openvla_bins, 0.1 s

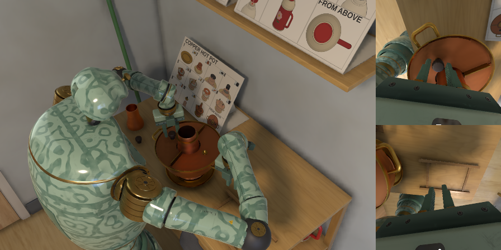R 154 203 1352, 8 69 72, 82 37 -44, 19. L -64 29 1548, 9 70 71, 97 -23 10, 36. Base. Camera 1309, -7 -69 -72

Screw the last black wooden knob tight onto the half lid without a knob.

128 128 128 128 128 128 43 127 120 120 128 128 128 84 128 128 128
